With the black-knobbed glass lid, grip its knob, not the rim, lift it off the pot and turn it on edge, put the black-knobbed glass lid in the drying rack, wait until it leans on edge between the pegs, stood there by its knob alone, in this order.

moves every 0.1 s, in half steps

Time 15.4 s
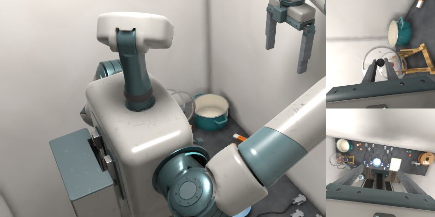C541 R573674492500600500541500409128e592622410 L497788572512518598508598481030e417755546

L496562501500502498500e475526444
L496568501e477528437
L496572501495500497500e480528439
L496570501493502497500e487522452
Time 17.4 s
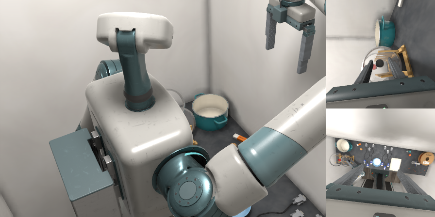C541 R573674491500600500541500409128e592622410 L496811574513523596512596476065e413763531

L496492482
L494488466
L490478441
L488468421e478514441
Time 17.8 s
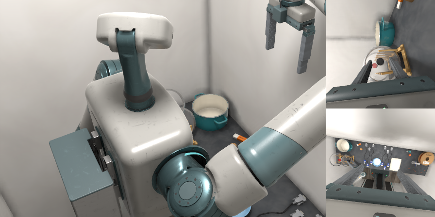C541 R573674492500600500541500409128e592622410 L496810569513523596511596475065e412763529

L487458407e469518421
L486450405e463520402
L487452417e470516415
L489458435e474512424
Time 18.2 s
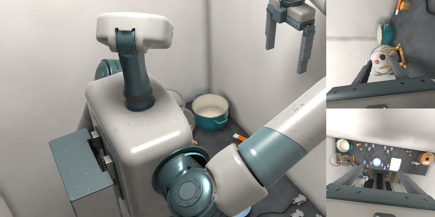C541 R573674491500600500541500409128e592622410 L494803555513524596511596475065e407766516

L493472461e484506450
L495484479e491504469
hold
hold
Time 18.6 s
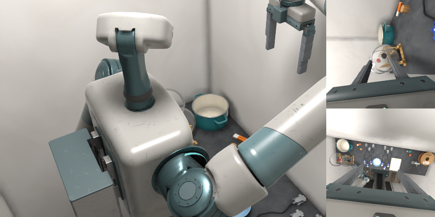C541 R573674491500600500541500409128e592622410 L493800551513523596511596475065e405766510

hold
hold
hold
hold
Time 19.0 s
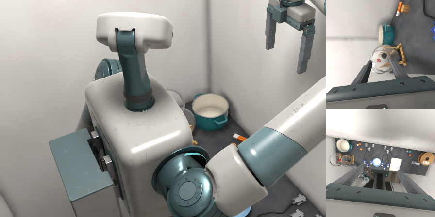C541 R573674491500600500541500409128e592622410 L493800551513523596511596476065e405766510

hold
hold
hold
hold
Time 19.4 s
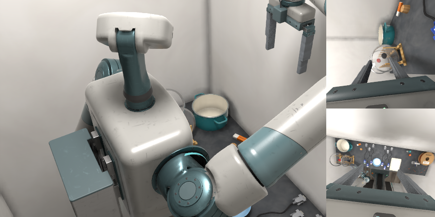C541 R573674491500600500541500409128e592622410 L493800551513523596511596476065e405766510

hold
hold
hold
hold
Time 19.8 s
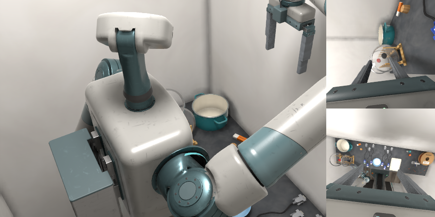C541 R573674491500600500541500409128e592622410 L493800551513523596511596476065e405766510

hold
hold
hold
hold
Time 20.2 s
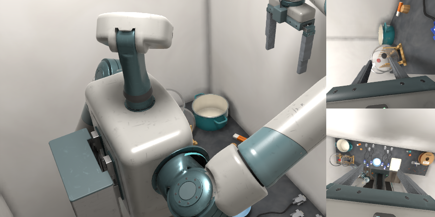C541 R573674491500600500541500409128e592622410 L493800551513523596511596476065e405766510

done
